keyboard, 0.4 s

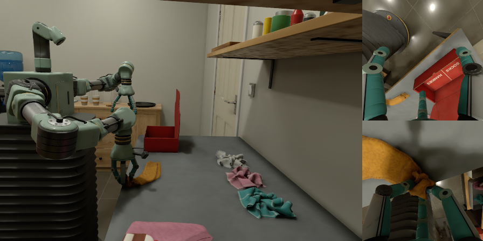R -204 420 875, 0 100 0, -73 0 -68, 14, tips 0 -29 146, 7 4 147, -7 4 147. L -316 244 1450, 0 100 0, 17 0 98, 142, tips 0 82 147, 71 -41 147, -71 -41 147. Base. Camera 443, 1 20 98, 100 -4 0

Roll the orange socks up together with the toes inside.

R> d4 r3 w4 k4 j5 x14 thumb 0 6 0 index -4 -2 0 middle 3 -2 0
